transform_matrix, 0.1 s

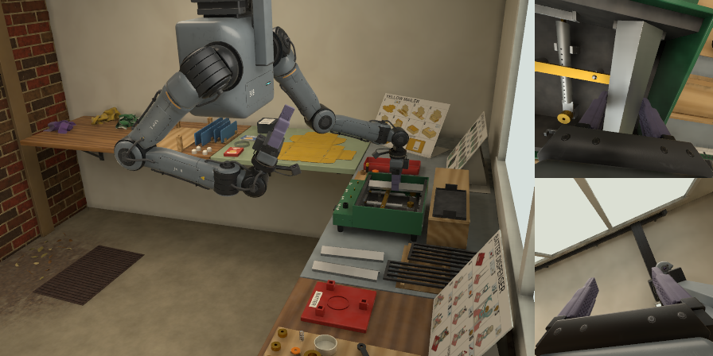R 233 -201 598, 45 2 89, -19 98 7, 94. L 436 590 104, 1 0 -100, 0 100 0, 55. Base. Camera 630 -1357 932, -34 86 -38, 94 35 -5
right matrix: 0.875 -0.187 0.447 0.233 0.200 0.980 0.018 -0.201 -0.442 0.074 0.894 0.598; gripper: 0.094
left matrix: -1.000 -0.004 0.006 0.436 -0.004 1.000 -0.003 0.590 -0.006 -0.003 -1.000 0.104; gripper: 0.055
base: 0.000 0.000 0.000

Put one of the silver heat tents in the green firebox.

left matrix: -1.000 -0.005 0.005 0.436 -0.005 1.000 -0.003 0.590 -0.005 -0.003 -1.000 0.100; gripper: 0.046
